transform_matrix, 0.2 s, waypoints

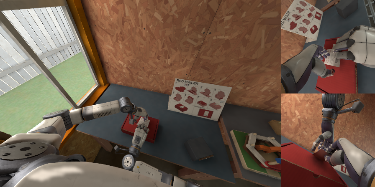R 411 96 118, 85 -8 -53, 52 -5 85, 0, tips 15 41 123, 21 52 125, 4 52 125, -12 49 121, -28 50 109. L 454 121 110, -5 8 -100, -53 84 9, 52, tips 15 -13 124, 21 -80 126, 4 -80 125, -13 -81 122, -27 -83 109. Camera 127 23 750, 67 20 -72, 28 -96 0
right matrix: 0.091 0.525 0.846 0.411 0.996 -0.052 -0.076 0.096 0.004 0.850 -0.527 0.118; gripper: 0.000; thumb: 0.015 0.041 0.123; index: 0.021 0.052 0.125; middle: 0.004 0.052 0.125; ring: -0.012 0.049 0.121; little: -0.028 0.050 0.109
left matrix: -0.846 -0.531 -0.046 0.454 -0.533 0.843 0.077 0.121 -0.002 0.089 -0.996 0.110; gripper: 0.052; thumb: 0.015 -0.013 0.124; index: 0.021 -0.080 0.126; middle: 0.004 -0.080 0.125; ring: -0.013 -0.081 0.122; little: -0.027 -0.083 0.109

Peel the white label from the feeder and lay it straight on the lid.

right matrix: 0.092 0.526 0.846 0.407 0.996 -0.052 -0.076 0.096 0.004 0.849 -0.528 0.106; thumb: 0.016 0.048 0.121; index: 0.021 0.046 0.122; middle: 0.005 0.049 0.123
left matrix: -0.846 -0.531 -0.044 0.453 -0.533 0.843 0.076 0.120 -0.003 0.088 -0.996 0.093; gripper: 0.053; index: 0.021 -0.081 0.126; little: -0.027 -0.082 0.109
